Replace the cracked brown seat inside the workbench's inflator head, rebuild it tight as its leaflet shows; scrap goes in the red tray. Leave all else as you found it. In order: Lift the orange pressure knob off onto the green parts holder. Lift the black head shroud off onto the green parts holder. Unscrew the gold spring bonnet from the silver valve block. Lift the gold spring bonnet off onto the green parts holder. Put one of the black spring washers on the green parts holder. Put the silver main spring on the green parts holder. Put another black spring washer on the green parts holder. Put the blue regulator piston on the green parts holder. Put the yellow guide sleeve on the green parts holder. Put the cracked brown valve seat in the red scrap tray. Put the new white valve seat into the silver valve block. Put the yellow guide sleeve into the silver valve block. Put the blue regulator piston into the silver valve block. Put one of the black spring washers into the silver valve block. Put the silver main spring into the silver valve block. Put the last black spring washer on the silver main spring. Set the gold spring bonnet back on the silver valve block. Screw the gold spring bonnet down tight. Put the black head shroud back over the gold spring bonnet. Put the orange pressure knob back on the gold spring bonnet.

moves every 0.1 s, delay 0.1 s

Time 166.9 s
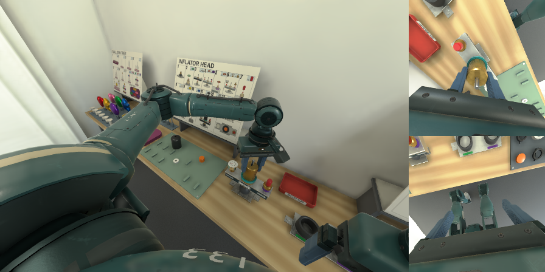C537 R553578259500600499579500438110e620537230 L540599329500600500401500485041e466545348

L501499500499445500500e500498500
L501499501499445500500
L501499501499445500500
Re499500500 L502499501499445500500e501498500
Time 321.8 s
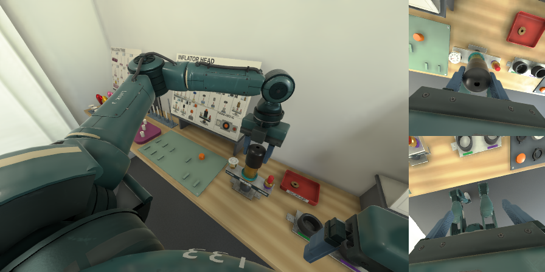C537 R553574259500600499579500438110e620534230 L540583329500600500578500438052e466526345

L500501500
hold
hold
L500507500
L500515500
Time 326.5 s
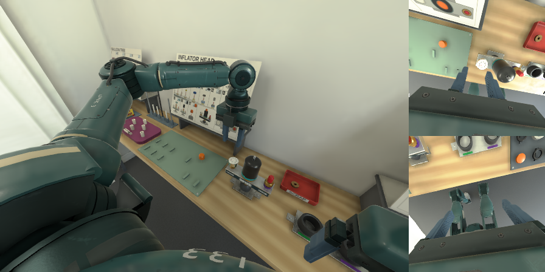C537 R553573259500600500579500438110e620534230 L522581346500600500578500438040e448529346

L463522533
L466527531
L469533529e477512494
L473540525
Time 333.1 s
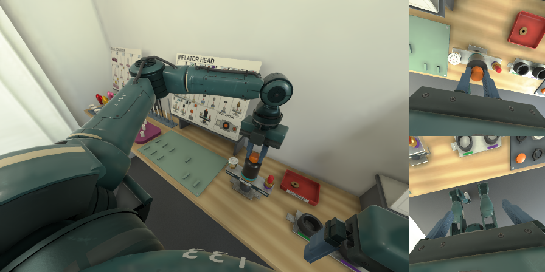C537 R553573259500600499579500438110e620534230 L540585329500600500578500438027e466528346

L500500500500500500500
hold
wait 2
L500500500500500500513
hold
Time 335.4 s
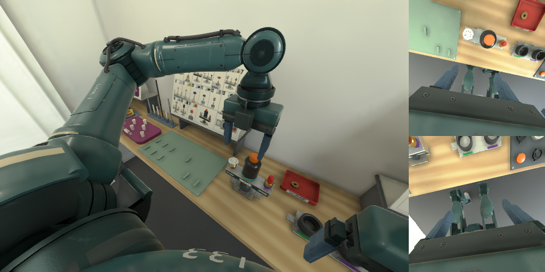C537 R553574259500600499579500438110e620534230 L525566319500600500578500438080e454520344

hold
hold
hold
hold
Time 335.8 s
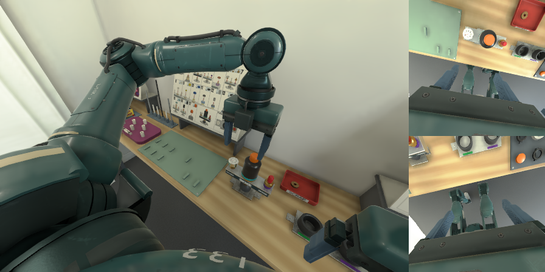C537 R553574259500600499579500438110e620534230 L525566319500600500578500438080e454520344

hold
hold
hold
hold
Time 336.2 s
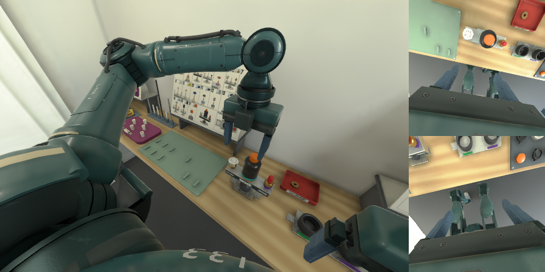C537 R553574259500600499579500438110e620534230 L525566319500600500578500438080e454520344

done
